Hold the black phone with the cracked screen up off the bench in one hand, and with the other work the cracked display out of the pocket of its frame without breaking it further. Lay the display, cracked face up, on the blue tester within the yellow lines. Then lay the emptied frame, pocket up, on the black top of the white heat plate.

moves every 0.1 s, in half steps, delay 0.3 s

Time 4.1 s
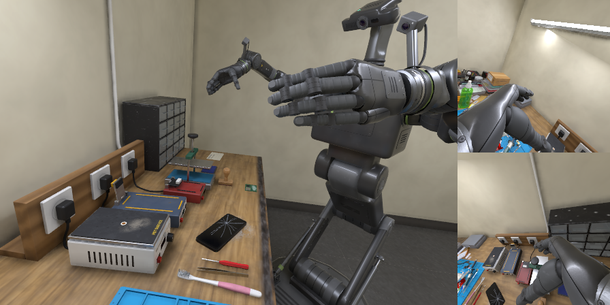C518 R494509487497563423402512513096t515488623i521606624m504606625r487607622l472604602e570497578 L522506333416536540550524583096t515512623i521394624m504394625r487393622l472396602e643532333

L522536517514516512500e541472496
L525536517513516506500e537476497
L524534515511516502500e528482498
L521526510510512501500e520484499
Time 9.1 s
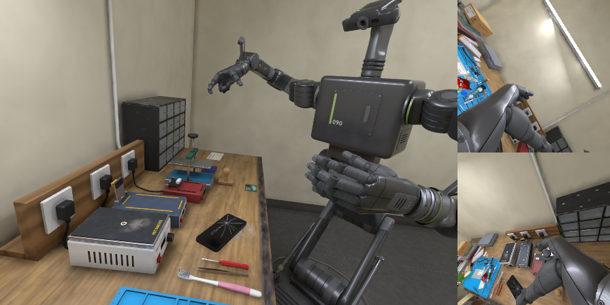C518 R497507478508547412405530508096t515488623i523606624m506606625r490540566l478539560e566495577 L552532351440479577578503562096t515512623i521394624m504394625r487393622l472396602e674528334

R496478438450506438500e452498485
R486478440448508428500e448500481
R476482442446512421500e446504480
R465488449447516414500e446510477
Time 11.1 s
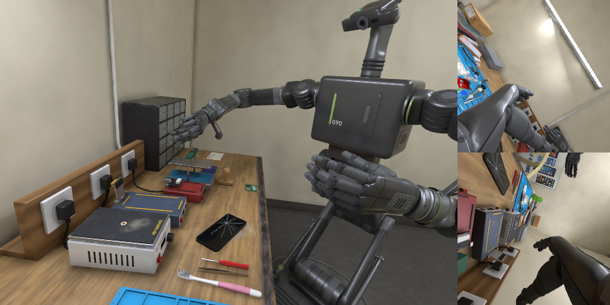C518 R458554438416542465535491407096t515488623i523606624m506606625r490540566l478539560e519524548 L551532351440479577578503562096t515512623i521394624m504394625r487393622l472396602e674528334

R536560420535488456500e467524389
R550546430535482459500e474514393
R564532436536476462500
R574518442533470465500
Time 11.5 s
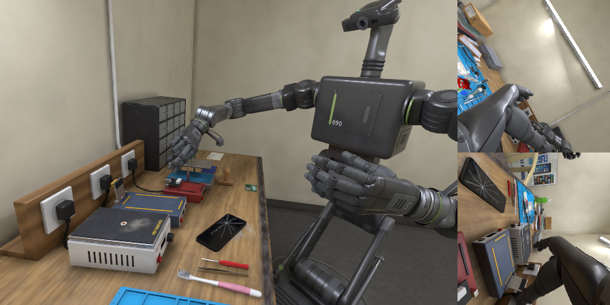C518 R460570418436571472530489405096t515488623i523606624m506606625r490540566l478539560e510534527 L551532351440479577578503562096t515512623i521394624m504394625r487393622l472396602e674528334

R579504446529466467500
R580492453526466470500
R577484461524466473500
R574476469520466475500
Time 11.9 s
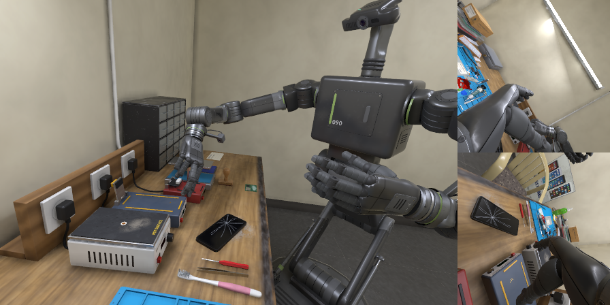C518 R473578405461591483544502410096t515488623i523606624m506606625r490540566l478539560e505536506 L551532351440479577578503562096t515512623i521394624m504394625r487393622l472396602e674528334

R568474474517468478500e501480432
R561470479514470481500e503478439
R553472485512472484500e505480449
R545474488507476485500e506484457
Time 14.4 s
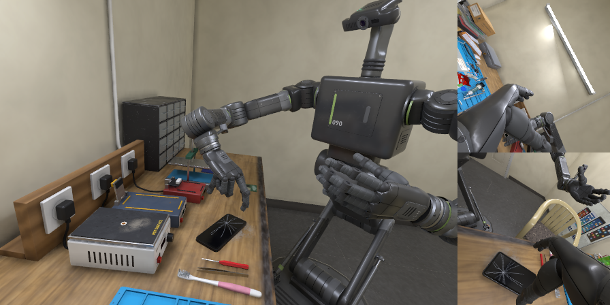C518 R505582392500600500583500444096t515488623i523606624m506606625r490540566l478539560e508535475 L559532350441467574578502563096t515512623i521394624m504394625r487393622l472396602e679530336

L554504499522500514500
L536502502515502510500
hold
hold
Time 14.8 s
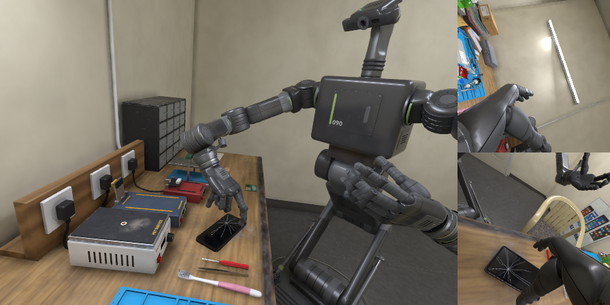C518 R504591392500600500583500444096t515488623i523606624m506606625r490540566l478539560e510539474 L570533349446449567577501563096t515512623i521394624m504394625r487393622l472396602e685530339

hold
hold
hold
hold
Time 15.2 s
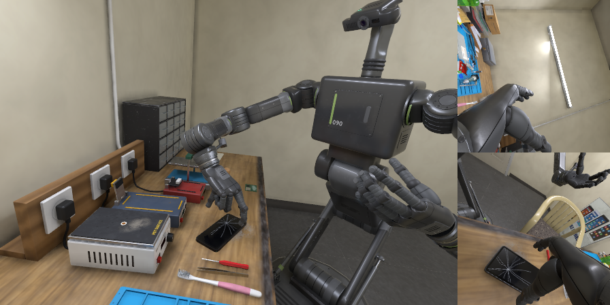C518 R504591392500600500583500444096t515488623i523606624m506606625r490540566l478539560e510539474 L575533349449442564578500563096t515512623i521394624m504394625r487393622l472396602e686530339

L500496506
L501496508
hold
hold
hold
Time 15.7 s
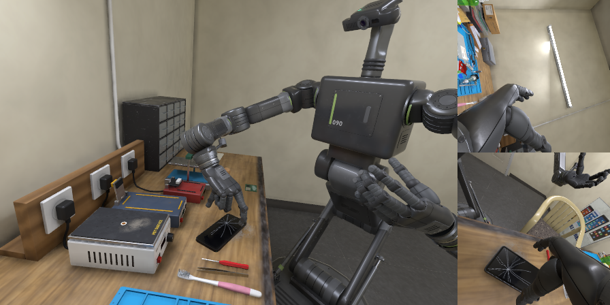C518 R504591392500600500583500444096t515488623i523606624m506606625r490540566l478539560e510539474 L575533349449442564578500563096t515512623i521394624m504394625r487393622l472396602e686530339

R499520504e501502498
R496540505
R496548505
R499538502
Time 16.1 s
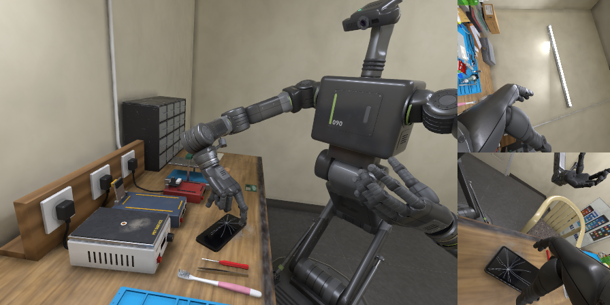C518 R504591392500600500583500444096t515488623i523606624m506606625r490540566l478539560e510539474 L575533350449442564578500563096t515512623i521394624m504394625r487393622l472396602e686530339

R500520503
hold
hold
hold
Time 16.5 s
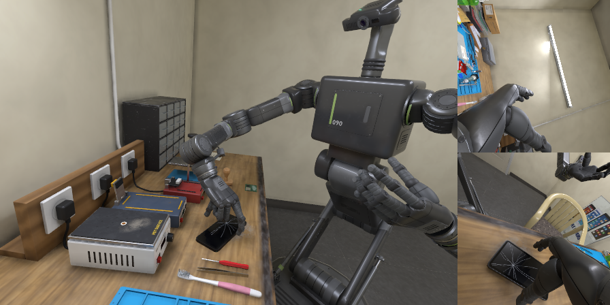C518 R504600393500600500583500444096t515488623i523606624m506606625r490540566l478539560e511541473 L575533350449442564578500563096t515512623i521394624m504394625r487393622l472396602e686530339

R499500502
R500504500
R502506501
R500508503
R500508503
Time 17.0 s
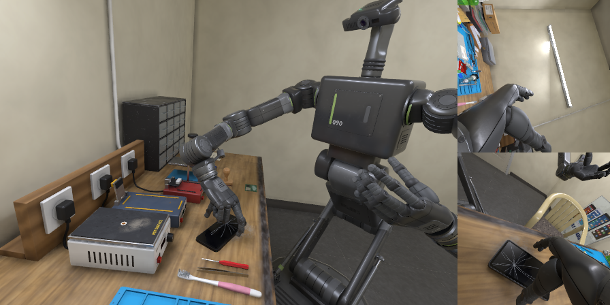C518 R504600393500600500583500444096t515488623i523606624m506606625r490540566l478539560e511542473 L575533350449442564578500563096t515512623i521394624m504394625r487393622l472396602e686530339

R500510503
R502510501
R500510503
R500508503
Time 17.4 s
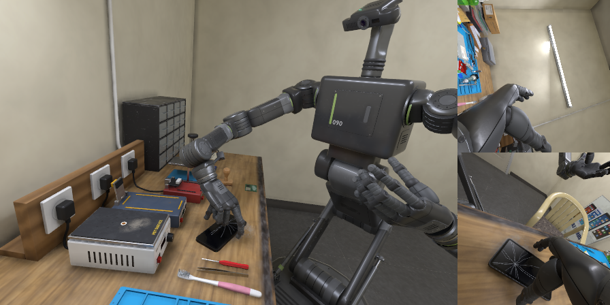C518 R504602393500600500583500444096t515488623i523606624m506606625r490540566l478539560e512542472 L575533350449442564578500563096t515512623i521394624m504394625r487393622l472396602e686530339

R500508503
R502508501
R502510501
R500498503
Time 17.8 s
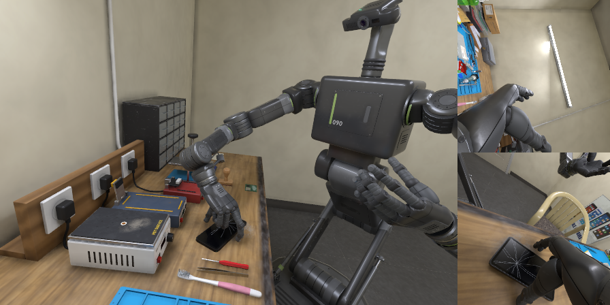C518 R504604393500600500583500444096t515488623i523606624m506606625r490540566l478539560e513543472 L575533350449442564578500563096t515512623i521394624m504394625r487393622l472396602e686530339

hold
hold
hold
Rm500499500
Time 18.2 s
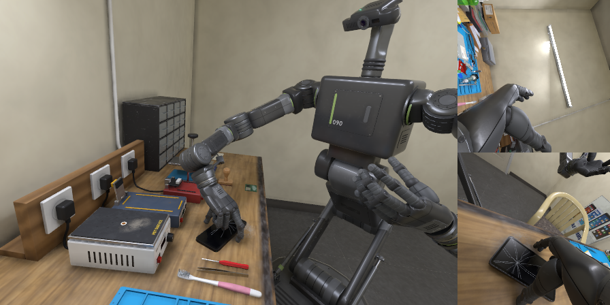C518 R504605393500600499583499444096t515488623i523606624m506606625r490540566l478539560e513544472 L575533350449442564578500563096t515512623i521394624m504394625r487393622l472396602e686530339

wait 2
R500500503
R500502503
R500506503
R500506503
R500506503
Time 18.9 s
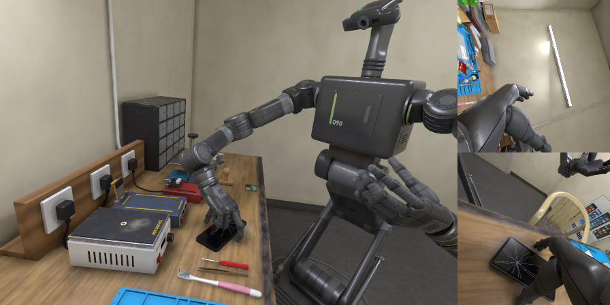C518 R504605393500600500583500444096t515488623i523606624m506606625r490540566l478539560e513544472 L575533350449442564578500563096t515512623i521394624m504394625r487393622l472396602e686530339

hold
Rm499499501
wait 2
Rt500505501i500492501m500494501
hold
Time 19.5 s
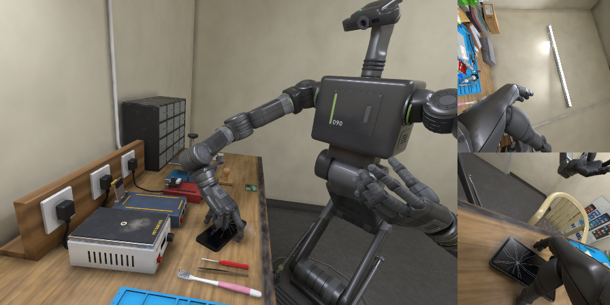C518 R504605393501600499583499444096t515488623i523606624m506606625r490540566l478539560e513544472 L575533350449442564578500563096t515512623i521394624m504394625r487393622l472396602e686530339

Rt500504501i501493500
Rt500507500i501495500m500494500
Ri500495500
Ri500494500m500494500
R499506504t500506500i500494500m500493501
Rt500508500i500494500m500493501
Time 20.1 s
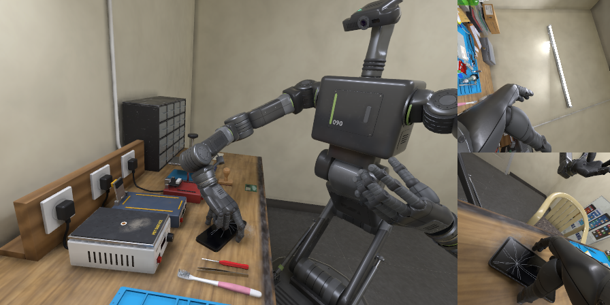C518 R504605392501600499583499444091t515494624i524596625m507604625r490540566l478539560e513544471 L575533350449442564578500563096t515512623i521394624m504394625r487393622l472396602e686530339

Ri500493500m500493501
Rt500508501i500493501
Rt500502501i500498501m500494501
Rm499494501
Rt500501500i499500500m499494500
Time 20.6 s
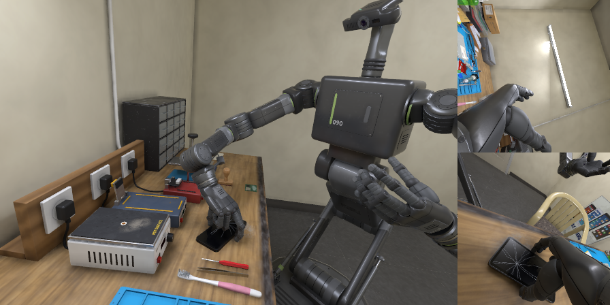C518 R504605392500600499583499444078t515502624i524590625m507600625r490540566l478539560e513544471 L575533350449442564578500563096t515512623i521394624m504394625r487393622l472396602e686530339

Rt500501500i500501500
Rt501500500m500494500
R496506505m500494501
Rm500494501
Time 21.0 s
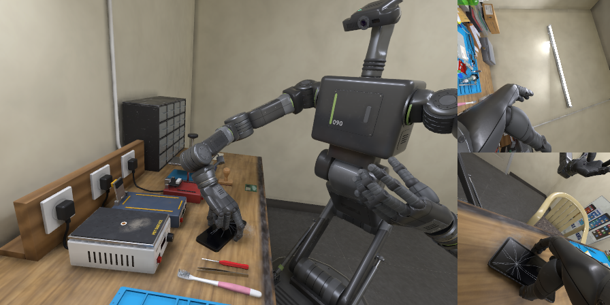C518 R504605392500600499583499444076t515502624i524589626m506596625r490540566l478539560e513544471 L575533350449442564578500563096t515512623i521394624m504394625r487393622l472396602e686530339

hold
R499506504502500501500
Rt499500500
Rm500495500
Rm500495500
R498508506
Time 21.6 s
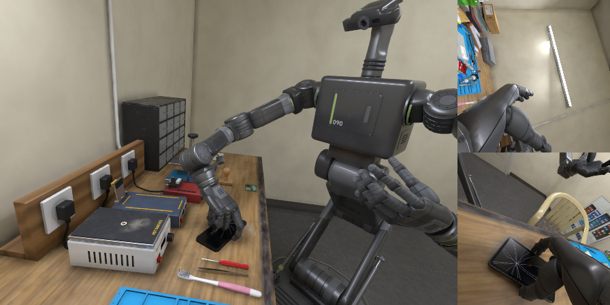C518 R504605392501600499583499445075t516501624i524591626m506592625r490540566l478539560e513544471 L575533350449442564578500563096t515512623i521394624m504394625r487393622l472396602e686530339

Rm500495500
hold
R498506506m500495501
Rt500504500i500499500m500498500
Rt500511500i499496500m500496500r500500498l501500498
Rt501517500i499493500m500492499r500500497
Rt501517500i499492500r500500497l501500497
Rt501517500i500490500m500489500r500500497
Rt501517500r500500497l501500497
Rr500500497
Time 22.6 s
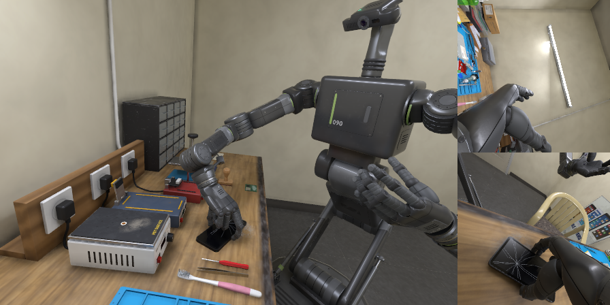C518 R504605392500600499583499444072t515503624i524590625m506590625r490540565l479539558e513544471 L575533350449442564578500563096t515512623i521394624m504394625r487393622l472396602e686530339

hold
Rr500500497l500500498
hold
hold
R498502506r500501498l500501499 Lt500496501i500505501m500505500r500505500l500503502
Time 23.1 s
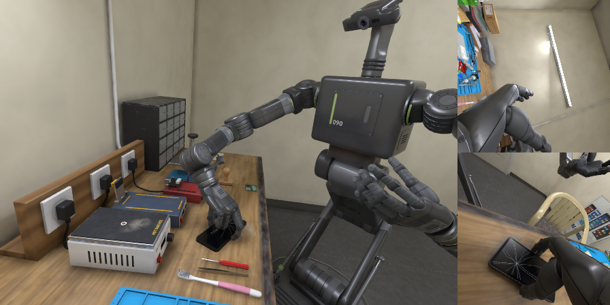C518 R504605392500600499583499445070t515503624i524589625m506589625r490540560l479539555e513544471 L575533350449442564578500563096t515512623i521394624m504394625r487393622l472396602e686530339

R498498506
R498490506 Lt500496501i500505501m500505500r500505500l500503502
R499480504t501518500r499501499l500501499 Lt500495501m500501500r500503500l500503501
R500466500 Lt500488502i500506501m500502500
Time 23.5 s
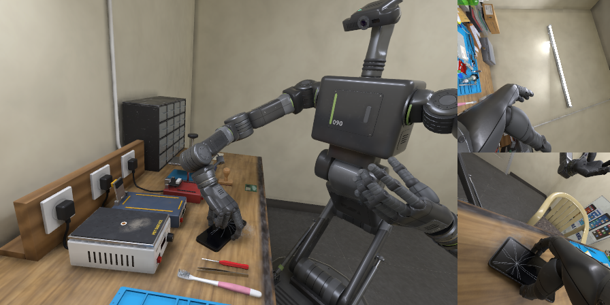C518 R504605392500600499583499445070t515503624i524589625m506589625r490540558l479540552e513544471 L575533350449442564578500563096t515510624i521398625m504396625r488396622l472397603e686530339

R502456501 Lt500497501i500501500m500501500
R500446503r500502499l500501499 Lt500493501i500504500m500503500
R500440503500502500500 Lt500505499i500497499m500501500l501502501
R502438501500508500500
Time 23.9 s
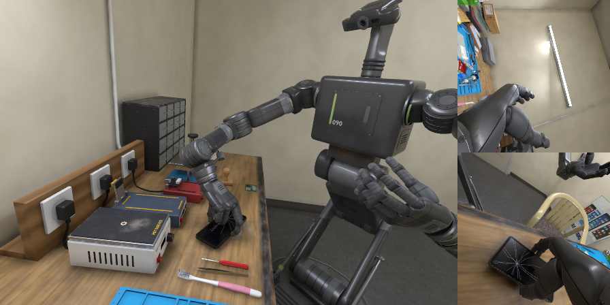C518 R504601392500600500583500444070t515503624i524589625m506589625r490541557l478541551e512543472 L575533350449442564578500563085t515501626i521403626m504400625r488400622l472401605e686530339

R503440503500514500500
R503434503500526500500 Li500499500
R504430501500534500500e481476537
R504430501500538500500e481474540
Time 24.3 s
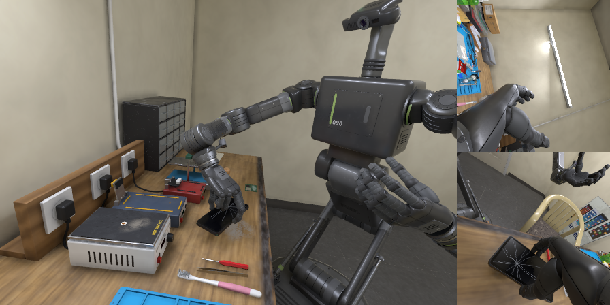C518 R504590393500600500581500442070t515503624i524589625m506589625r490543556l478542551e510539475 L575533350449442564578500563088t515504625i521401625m504401625r488400622l473403606e686530339

R506436502500538500500e484476537
R507440501498538499500e488478532
R506440500497538500500
R506438500499538502500
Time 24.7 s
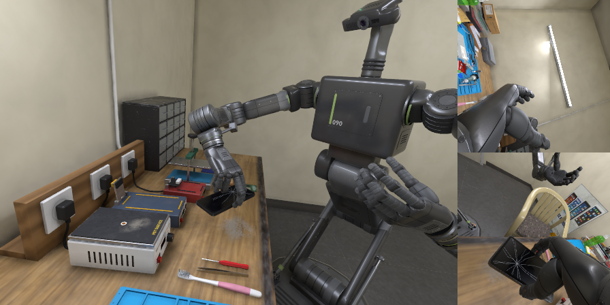C518 R505576392499600500566501425070t515503624i524589625m506589625r490543556l478542551e506535481 L575533350449442564578500563089t515505625i521401625m504401625r488400622l473403606e686530339

R506444502500538500500
R509444502500538500500
R509446502500536500500
R511446502499536502500
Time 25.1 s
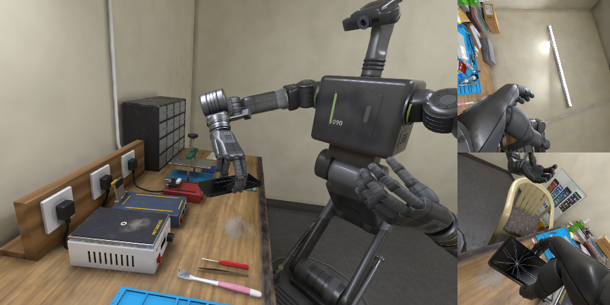C518 R506565392499600500545500411070t515503624i524589625m506589625r490543556l478542551e504530487 L575533350449442564578500563089t515505625i521401625m504401625r488400622l473403606e686530339

R511448502499538502500
R513450501499538502500
R513452501500538500500
R513454501500538500500
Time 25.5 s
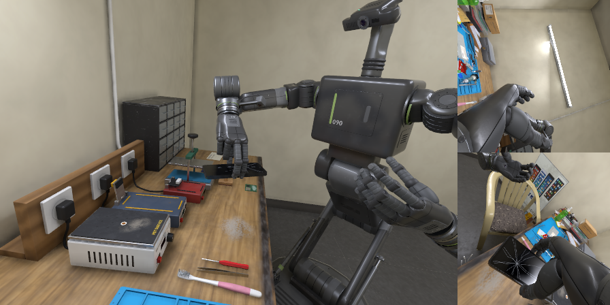C518 R508555392499600500521500402070t515503624i524589625m506589625r490543556l478542551e502526490 L575533350449442564578500563089t515505625i521401625m504401625r488400622l473403606e686530339

R514452502500538500500
R516454500500536500500e496466489
R516456500500536500500 L498498506502500501500
R516458500499538502500 L476502524510502506500
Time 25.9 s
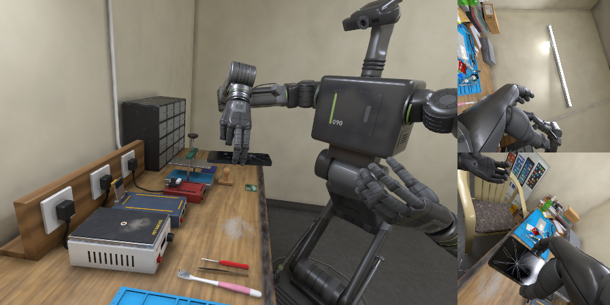C518 R510546392498600500495500400070t515503624i524589625m506589625r490543556l478542551e501521490 L575533350449442564578500563089t515505625i521401625m504401625r488400622l473403606e686530339

R516460500499538502500 L453506544519506511500
R514464502500538500500 L439510558527508515500
R517468502500538500500 L436510561528508516500
R517470502500538500500 L439510561527508515500
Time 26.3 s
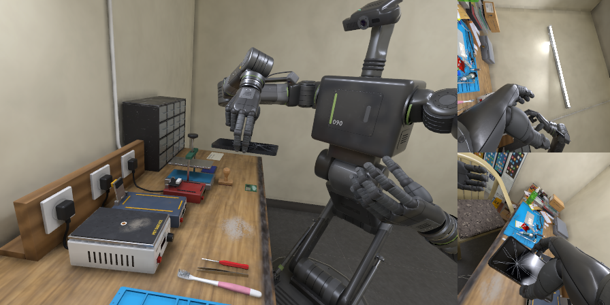C518 R513537391498600500470499405070t515503624i524589625m506589625r490543556l478542551e501515487 L572533352451438562579500562089t515505625i521401625m504401625r488400622l473403606e685532339

R520470501502538501500 L439510561525508517500
R520470501502538501500 L440510559525508517500
R521472500499538502500 L437510560527508515500
R521476500499538502500e512470462 L439508558527508515500e415560540
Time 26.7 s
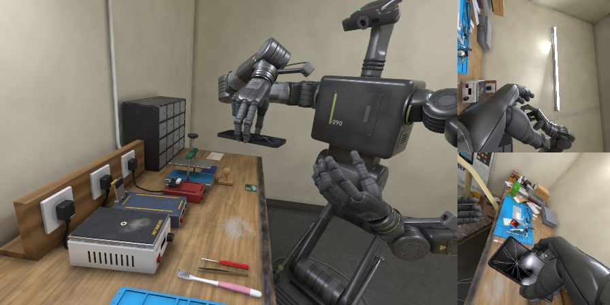C518 R516532391498600501446500416070t515503624i524589625m506589625r490543556l478542551e502510481 L560535363462423551582498557089t515505625i521401625m504401625r488400622l473403606e671548341

R521478500500538500500e513458464 L439508561527508515500e410556546
R520482501500536500500e513450469 L440508559527506515500e412550553
R520486501500534500500e515452473 L439508561527508515500
R523488501502534501500e518448473 L439508561527508515500
